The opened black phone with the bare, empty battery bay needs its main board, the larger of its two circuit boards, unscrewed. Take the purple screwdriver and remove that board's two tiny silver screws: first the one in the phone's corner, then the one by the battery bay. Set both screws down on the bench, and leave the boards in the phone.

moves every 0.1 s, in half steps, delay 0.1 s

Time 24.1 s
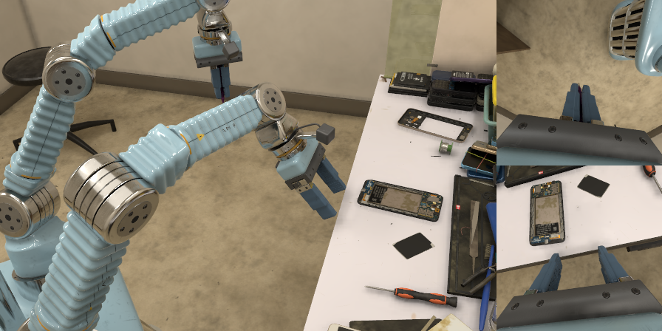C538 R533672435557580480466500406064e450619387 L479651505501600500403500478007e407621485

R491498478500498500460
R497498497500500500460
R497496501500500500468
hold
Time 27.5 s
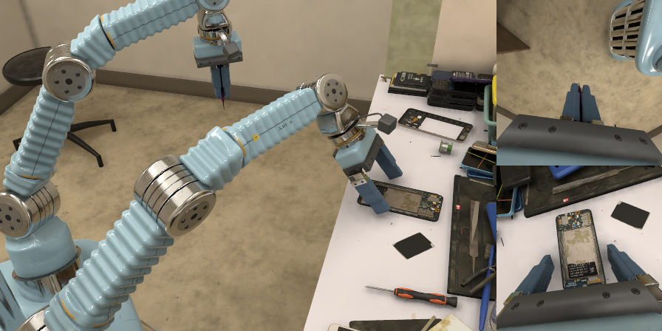C538 R560672443555580476460501408094e467634405 L479651505501600500403500478007e407621485

R498504499
R499504497
R498504499
R498506499
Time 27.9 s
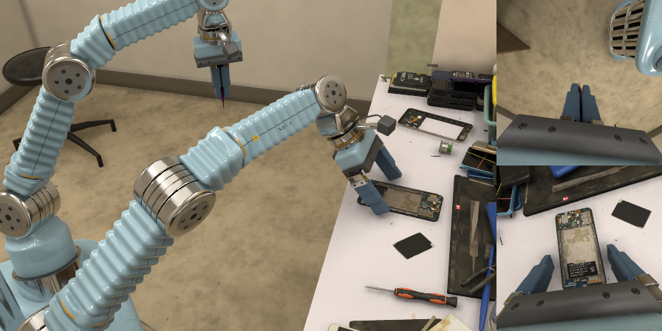C538 R560673443556580477460501408094e467634405 L479651505501600500403501478007e407621485

R498498499
hold
hold
hold
hold
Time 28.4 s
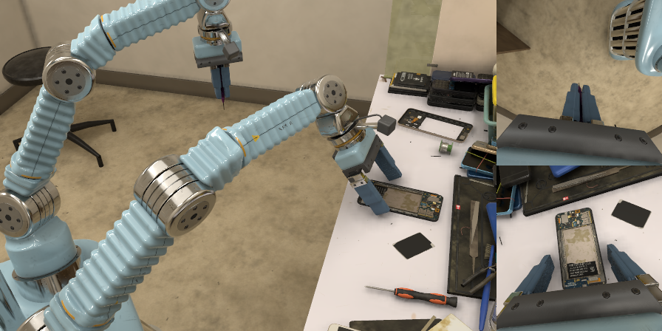C538 R560673443555580476460500408094e467634405 L479651505501600500403500478007e407621485

hold
R498496499500500500486
hold
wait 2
R500496500500500500460
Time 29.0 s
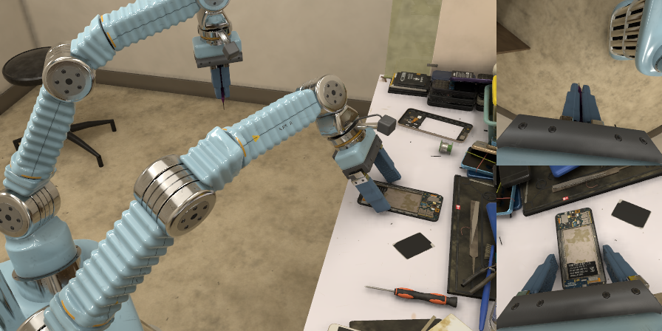C538 R560673443555580476460500408080e467634405 L479651505501600500403500478007e407621485

R500498500500500500460
R498498499500500500490
R498498499500500500490
R498498499500500500490
hold
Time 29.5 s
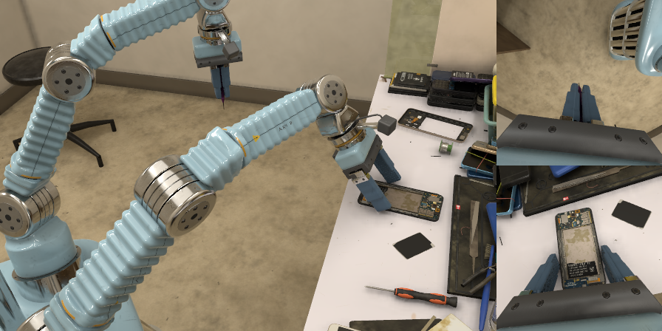C538 R560673443555580476460500408074e467635405 L479651505501600500403500478007e407621485

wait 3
R498496499
R496494501
R486492504
R477490507
R463490515
R451492521
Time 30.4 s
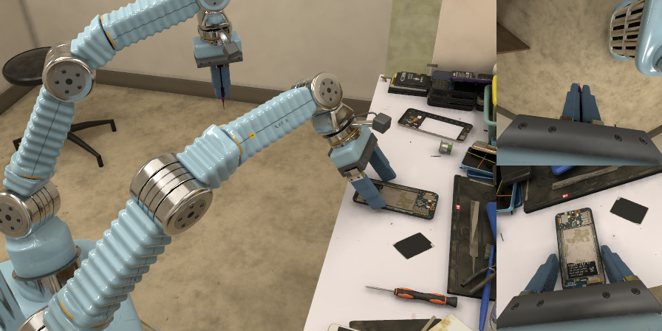C538 R557672444555580476460500408074e466633404 L479651505501600500403500478007e407621485

R439492526
R433494524
R435496512500498500500
R441498495
